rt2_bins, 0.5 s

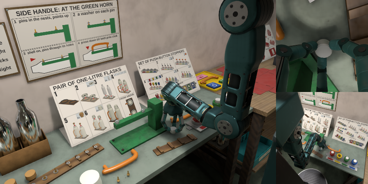R 357 -90 772, 0 0 -100, -38 92 0, 24, tips 0 -18 151, 20 11 152, -18 10 152. Base. Camera -119 627 1391, 63 -64 -44, -73 -68 -5

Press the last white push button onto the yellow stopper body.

0 110 75 187 128 129 119 239 128 128 129 128 128 129 128 128 129 128 128 128
